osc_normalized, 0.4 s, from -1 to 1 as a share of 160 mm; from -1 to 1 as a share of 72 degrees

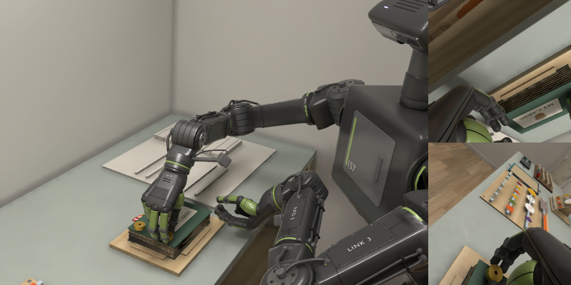R 493 -77 917, 1 4 -100, 60 80 4, 17, tips 14 32 125, 24 65 125, 6 62 125, -10 43 56, -22 41 51. L 358 -143 939, 82 -57 0, 6 10 99, 14, tips 15 -32 124, 24 -61 125, 6 -61 125, -10 -40 66, -22 -40 59. Base. Camera 567 738 1528, -18 -89 -42, -98 17 7

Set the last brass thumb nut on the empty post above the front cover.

[-0.011, 0.009, -0.008, 0.000, 0.027, -0.467, 0.96, 0.005, -0.013, 0.000, 0.000, 0.000, 0.000, 0.002, 0.004, 0.006, 0.000, 0.000, 0.000, 0.000, 0.000, 0.000, 0.000, 0.000, 0.000, 0.000, 0.000, 0.000, 0.70, 0.000, 0.000, 0.000, 0.000, 0.000, 0.000, 0.000, 0.000, 0.000, 0.000, 0.000, 0.000, 0.000, 0.000, 0.000, 0.000, 0.000, 0.000]
